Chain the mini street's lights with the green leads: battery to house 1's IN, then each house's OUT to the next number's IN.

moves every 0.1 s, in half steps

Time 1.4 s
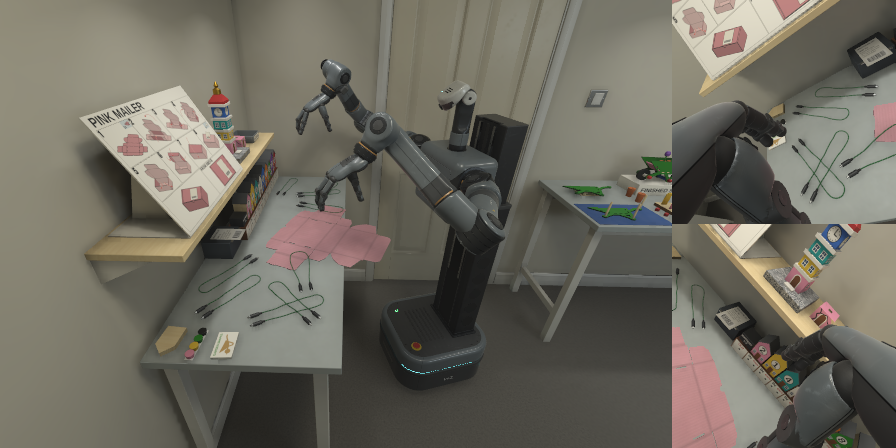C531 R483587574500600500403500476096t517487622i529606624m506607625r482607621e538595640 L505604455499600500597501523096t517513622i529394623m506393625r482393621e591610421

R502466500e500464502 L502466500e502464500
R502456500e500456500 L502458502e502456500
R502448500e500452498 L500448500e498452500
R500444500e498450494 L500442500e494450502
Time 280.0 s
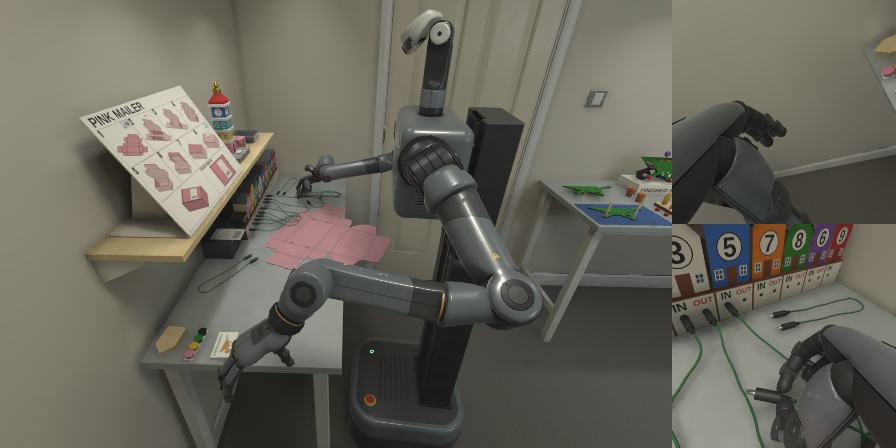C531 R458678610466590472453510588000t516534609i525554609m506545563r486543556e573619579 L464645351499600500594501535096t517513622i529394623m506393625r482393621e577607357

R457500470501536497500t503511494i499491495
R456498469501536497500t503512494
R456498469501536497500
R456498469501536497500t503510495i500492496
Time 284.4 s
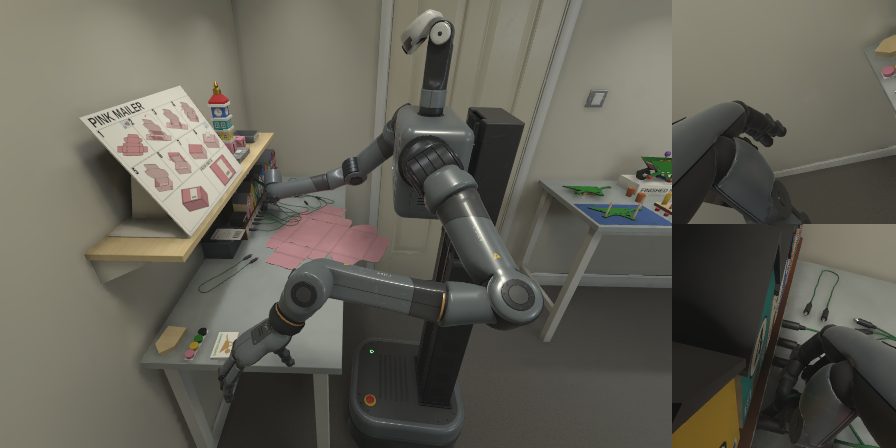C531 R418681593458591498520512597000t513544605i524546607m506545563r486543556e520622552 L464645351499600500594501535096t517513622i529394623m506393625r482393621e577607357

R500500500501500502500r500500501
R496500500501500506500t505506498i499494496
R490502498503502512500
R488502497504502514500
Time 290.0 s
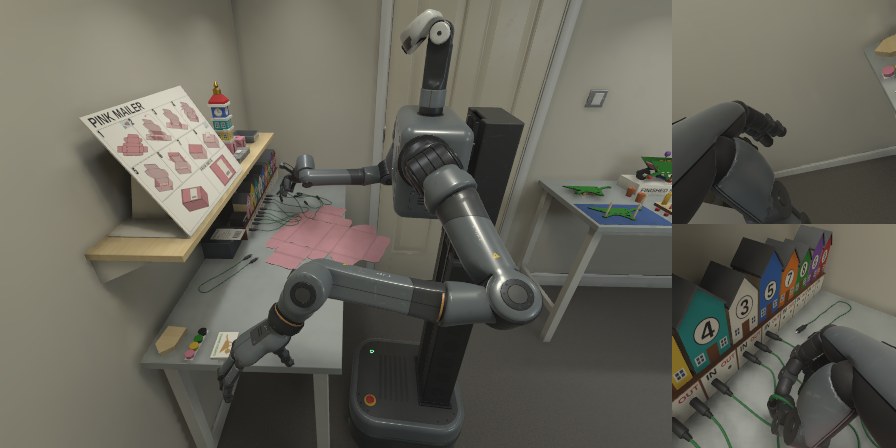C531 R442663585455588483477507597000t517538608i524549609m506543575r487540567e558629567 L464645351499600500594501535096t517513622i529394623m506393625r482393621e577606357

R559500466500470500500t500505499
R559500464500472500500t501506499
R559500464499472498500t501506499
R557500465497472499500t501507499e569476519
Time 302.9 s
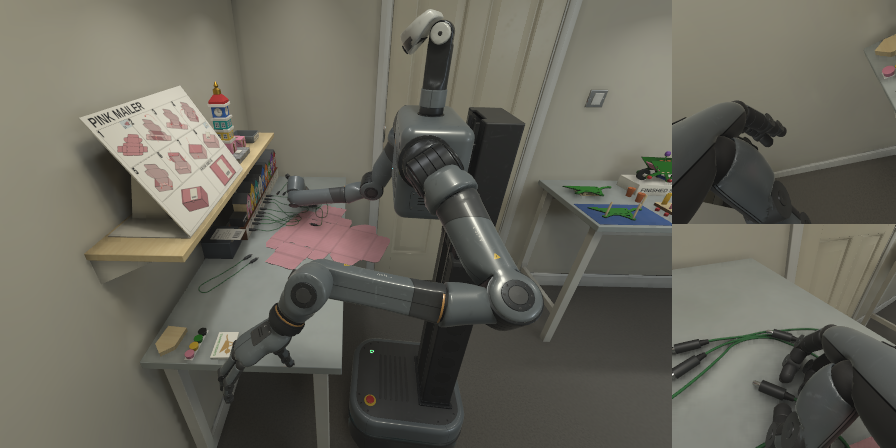C531 R465689611471588538587507549011t518528607i526566609m506544575r487540566e538635545 L464645351499600500594501535096t517513622i529394623m506393625r482393621e577607357

R498502501
R498504501t499498501
hold
R500506500
Rt500501501i500497500
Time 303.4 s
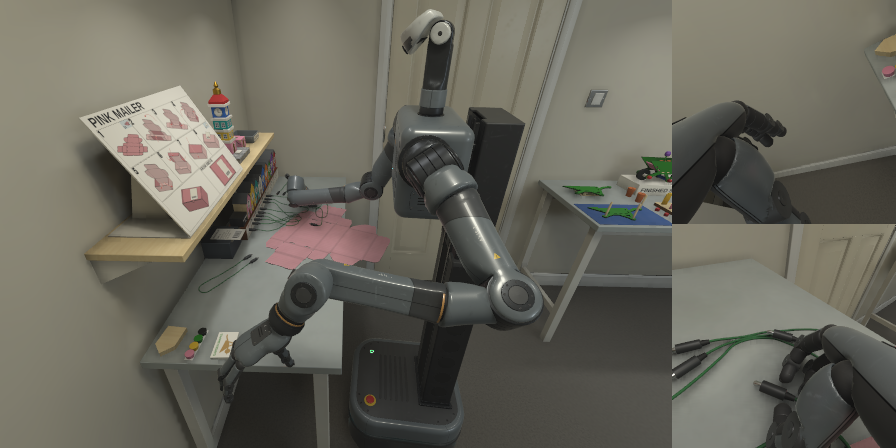C531 R465689611471588539587507549011t517528607i526566609m506544575r487540566e538634545 L464645351499600500594501535096t517513622i529394623m506393625r482393621e577607357

Rt500504501i500495500
Rt500504500i500495500
Ri500495500
Ri499495500 L499498503
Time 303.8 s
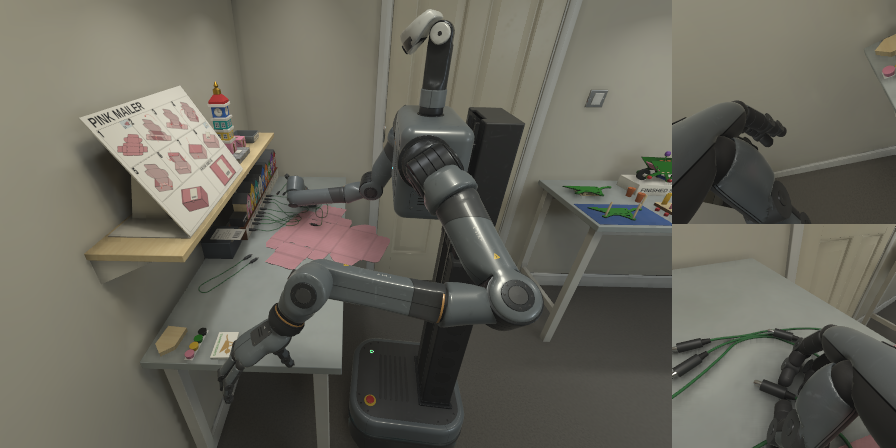C531 R465689611471588538587507549005t518531607i525560609m506544575r487540566e537634545 L464645351499600500594501535096t517513622i529394623m506393625r482393621e577607357

Ri499495500
Rt499502501i499495500
R503504501t499503501
Rt499500500i500498499m500500499
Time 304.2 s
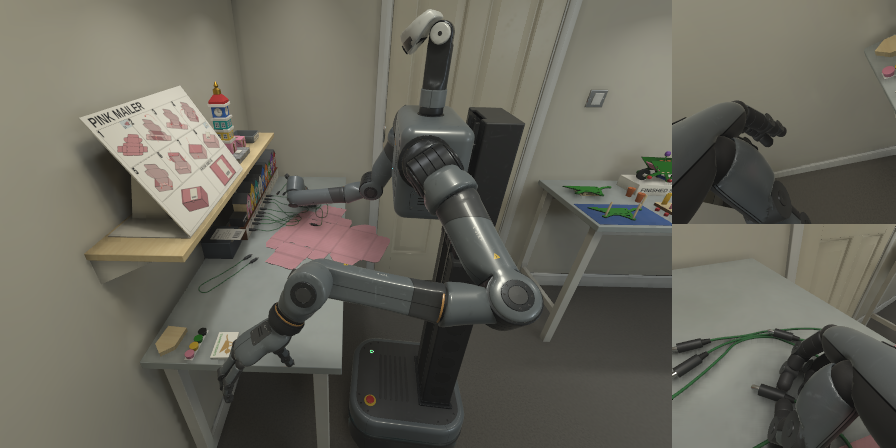C531 R465689611471588538587507549001t518532607i525556610m506544575r487540566e537634545 L464645351499600500594501535096t517513622i529394623m506393625r482393621e577607357

Rt500502499i500497497m500500497r500500497
hold
R503502501t500504499i500496498m500500497r500500497
R503498501m500500497r500500497
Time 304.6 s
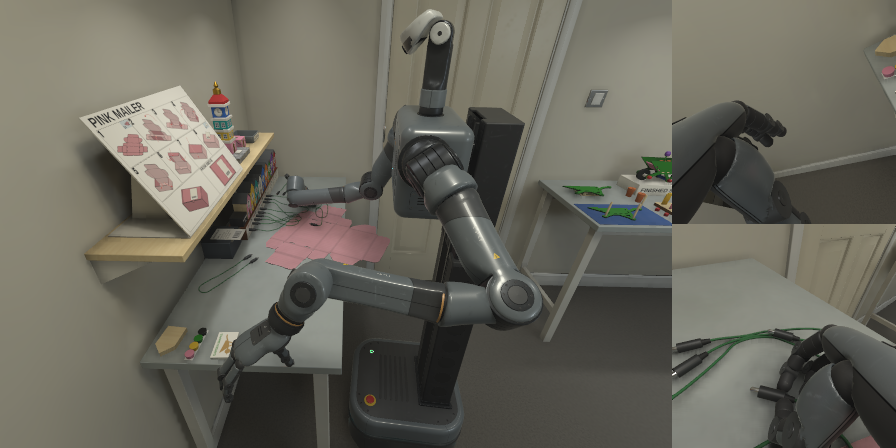C531 R465689611471588538587507549001t518532607i525555608m506544572r487540564e537634545 L464645351499600500594501535096t517513622i529394623m506393625r482393621e577607357

R503490501m500500497r500500497
R502482499t501503499i500498499m500500497r500500497
R499480498t501502499m500500497r500501498 L502500499
R497482499m500500499r500501500
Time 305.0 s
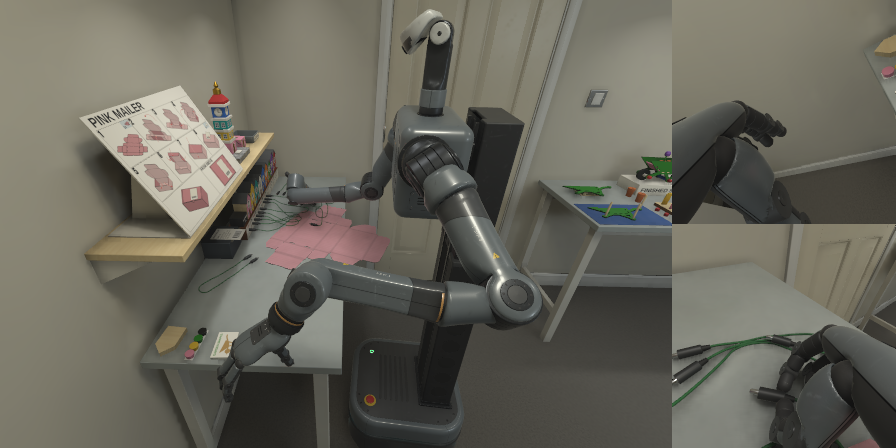C531 R465686611471588538587507549000t517533607i525555609m506544569r487540560e538635545 L464645351499600500594501535096t517513622i529394623m506393625r482393621e577607357

hold
hold
R500500500
hold
R500498500t501503499i500497499
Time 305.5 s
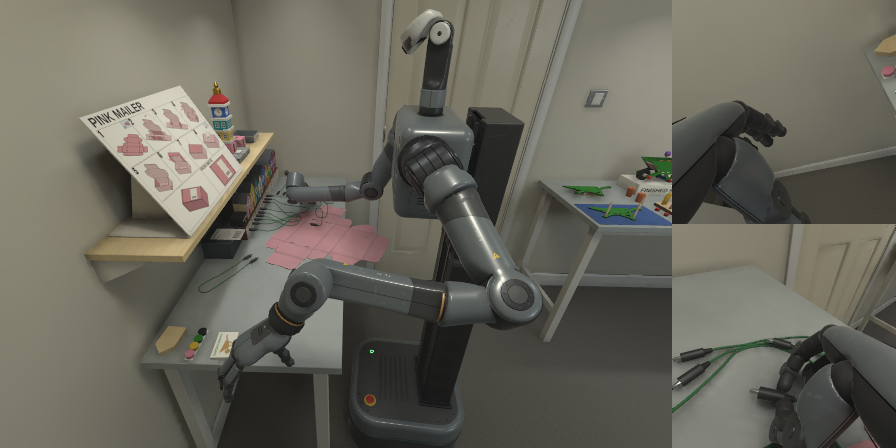C531 R465684611471588538587507549000t517532607i525555609m506544568r487541561e538635545 L464645351499600500594501535096t517513622i529394623m506393625r482393621e577607357

R500492500t501505499i500496498m500500499r500500499
R497482499500498500500m500500497r500501498
R491476495500492500500t501505498i500495497r500501497
R483472492500486500500t501505498m500500497e508500509
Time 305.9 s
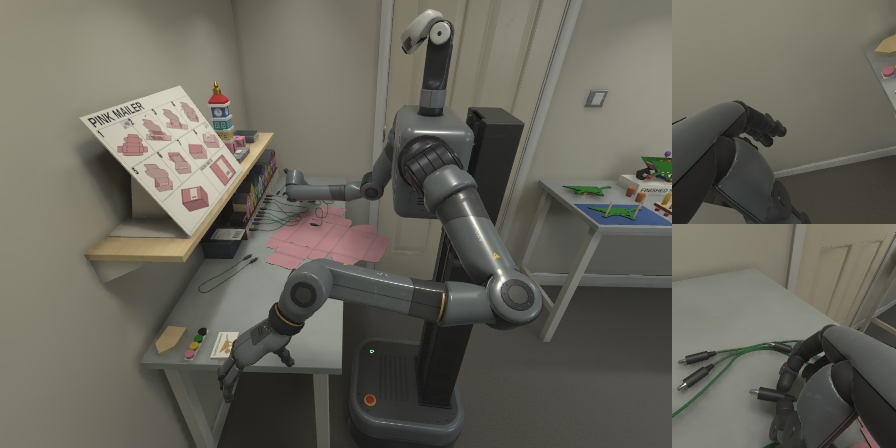C531 R464681611470588538585507552000t517533607i525555609m506544566r487542559e539635545 L464645351499600500594501535096t517513622i529394623m506393625r482393621e577607357

R474480485499478498500m500501498r500501498
R464490481499470498500
R458498479499466498500
R456498479497464499500 L498500501
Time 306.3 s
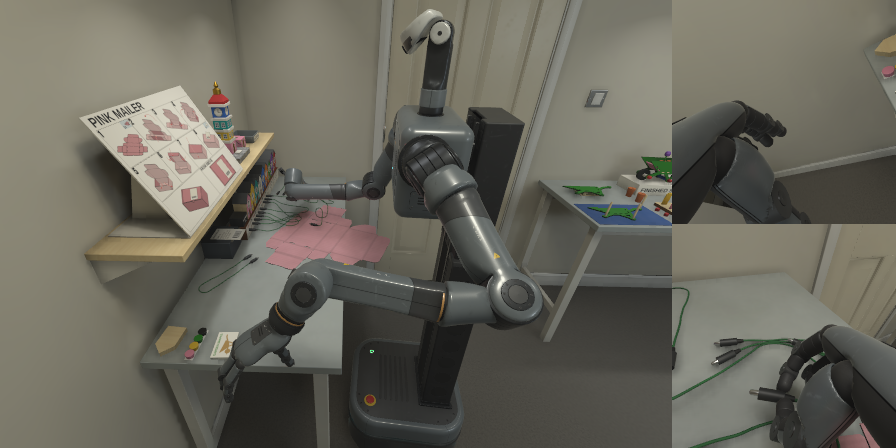C531 R457678606464588531573506568000t517533607i525555609m506545564r486543557e540635546 L464645351499600500594501535096t517513622i529394623m506393625r482393621e577607357

R454498478497464499500
R454498478499464498500
R454498478499462498500
R453498477499462498500
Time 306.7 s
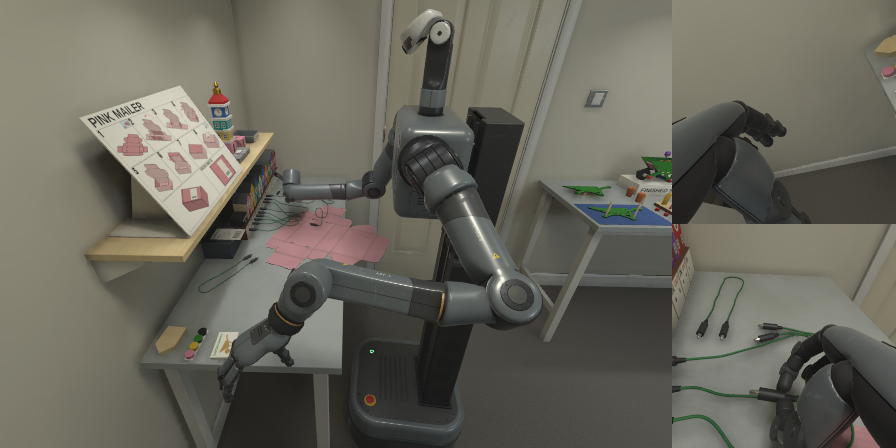C531 R446678601459589519552506585000t517533607i525555609m506545564r486543557e540634547 L464645351499600500594501535096t517513622i529394623m506393625r482393621e577607357

R453498477499464498500t502506498i500494497
R454500478499464498500t502505498i500495498
R455502480498468501500
R458504483498474501500t502506498i500494497
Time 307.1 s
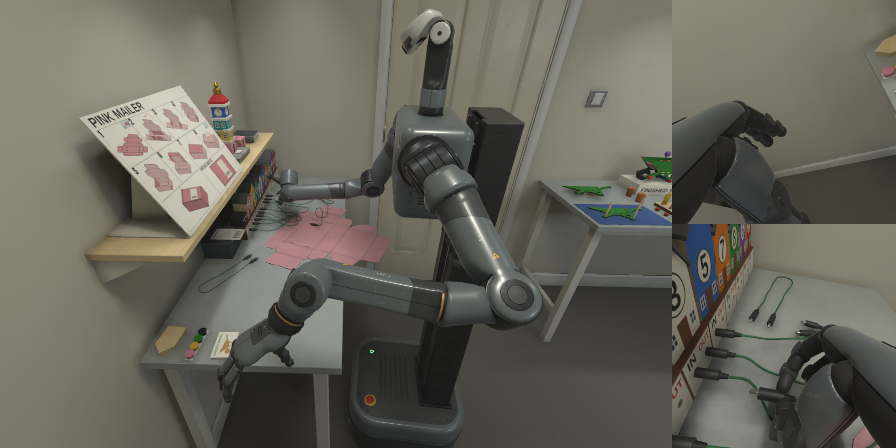C531 R436678596457590508529505596000t517533607i525554610m506545564r486543557e538633549 L464645351499600500594501535096t517513622i529394623m506393625r482393621e577607357

R461510490500482500500m500500499
R467516494500490500500i500495497 L502500499
R474514496500494500500
R484510498
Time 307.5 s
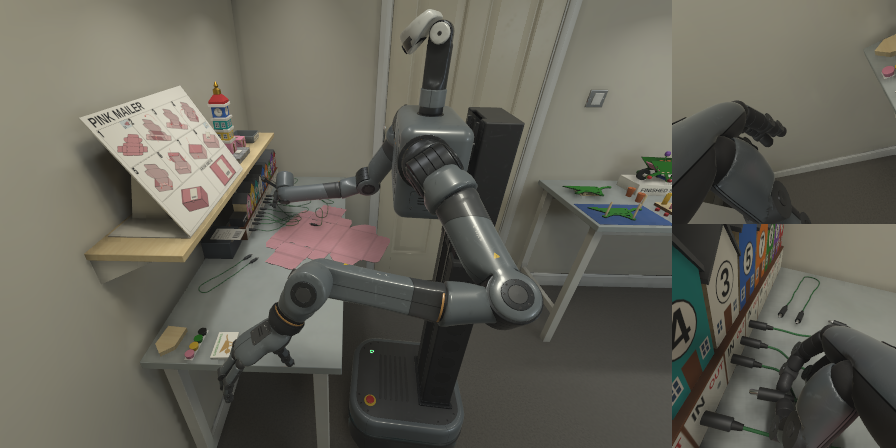C531 R429681594456590504520505598000t517533607i525554610m506545563r486543557e533631549 L464645351499600500594501535096t517513622i529394623m506393625r482393621e577607357

R494504501 L500500500
hold
R503500501 L498500501
hold
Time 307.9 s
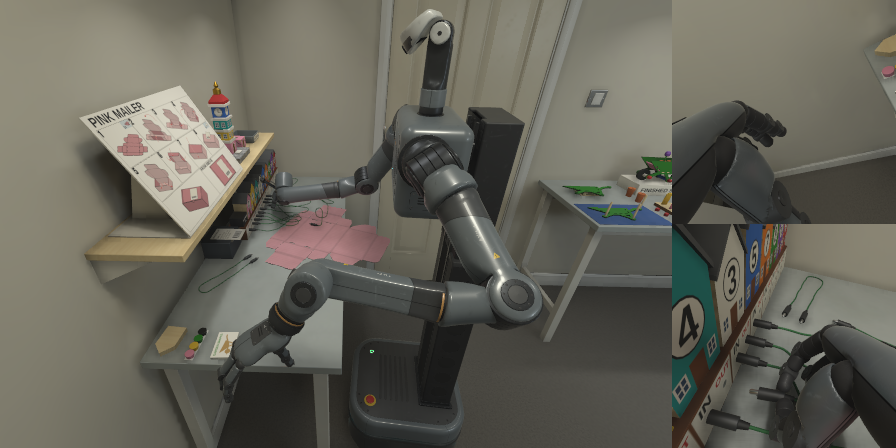C531 R428681594456590504519505598000t517533607i525554610m506545563r486543557e532631549 L464645351499600500594501535096t517513622i529394623m506393625r482393621e577607357

L500500500
R498500501500502500500
R494500501 L502500499
R487500499497502499500
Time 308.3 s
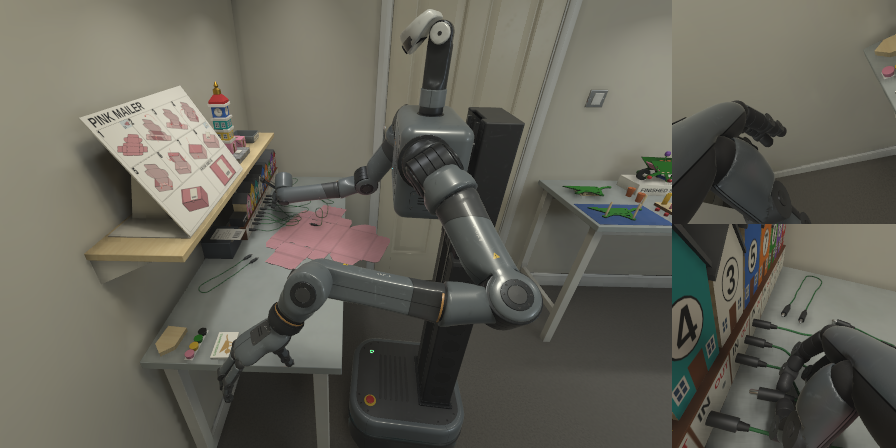C531 R428682595456590504520505598000t517533607i525554610m506545563r486543557e532630549 L464645351499600500594501535096t517513622i529394623m506393625r482393621e577607357

R479502502496502500500
R476504504496504500500
R477502503
R483500501
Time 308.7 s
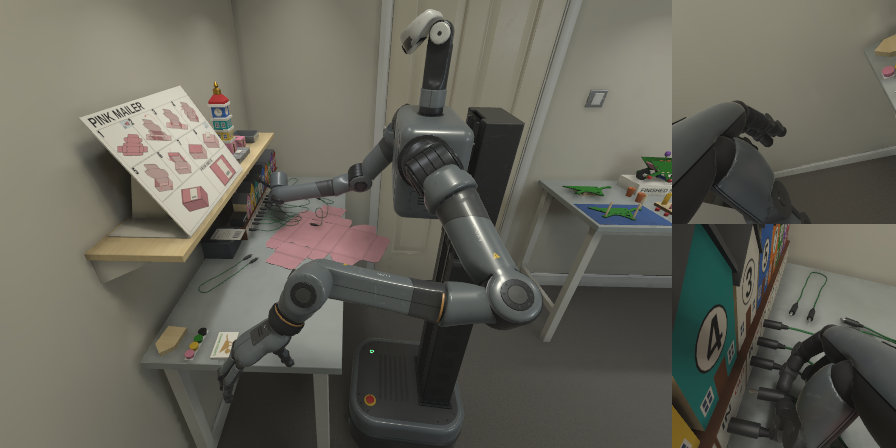C531 R423682595457590503522508597000t517533607i525554610m506545563r486543557e525627548 L464645351499600500594501535096t517513622i529394623m506393625r482393621e577607357

R487500501
R489498500
R492500501
R492500501t502506497i500494497
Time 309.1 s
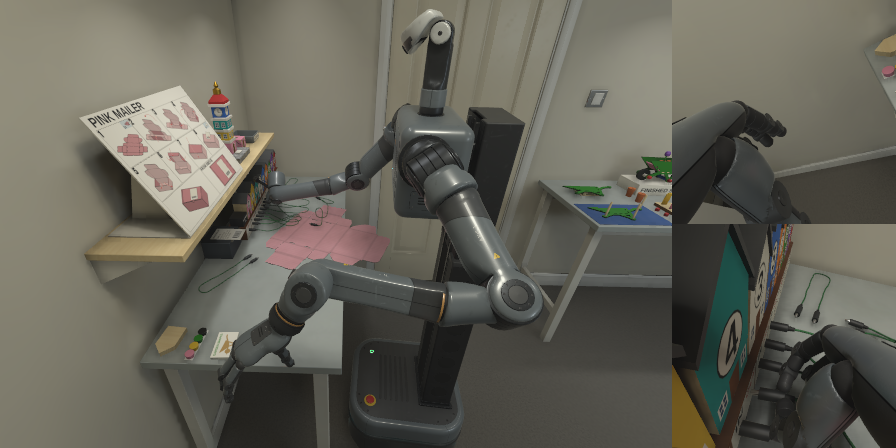C531 R421682595457590503522508597000t517533607i525554609m506545563r486543557e523625548 L464645351499600500594501535096t517513622i529394623m506393625r482393621e577607357

Rt502507497i499493497
Rt503508496i500492496
Rt503509496i499491495
R497500497t503510495i499490494 L500500500
